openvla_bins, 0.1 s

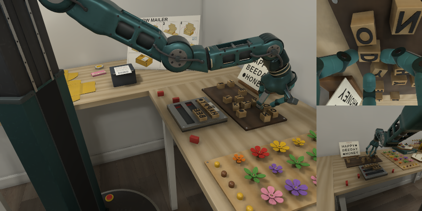R 389 -12 823, 3 60 80, -93 -27 23, 33, tips 0 -25 152, 22 12 153, -21 12 152. Base. Camera 1317, -9 -87 -49

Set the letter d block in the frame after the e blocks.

128 128 128 128 128 128 24 128 128 128 128 128 128 128 128 128 128 128 128
